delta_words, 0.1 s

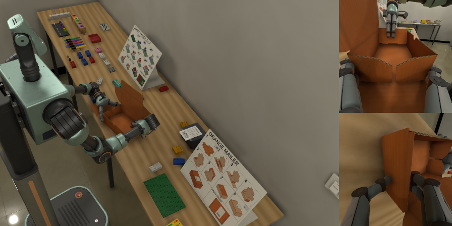R -108 1355 1249, -38 81 46, -59 -59 55, 20, tips 0 -16 143, 12 21 146, -12 20 147. L -266 1364 1389, 64 24 -73, -75 2 -66, 126, tips 0 78 145, 12 -89 139, -12 -86 141. Base. Camera 2158, 4 69 72, 100 -6 0

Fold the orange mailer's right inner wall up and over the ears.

R right 1 down 9 near 1 tipaway 0 close 17t500516493i500483494m500481493 L away 1 tipaway 0t500479508i500520510m500517508 B500500500
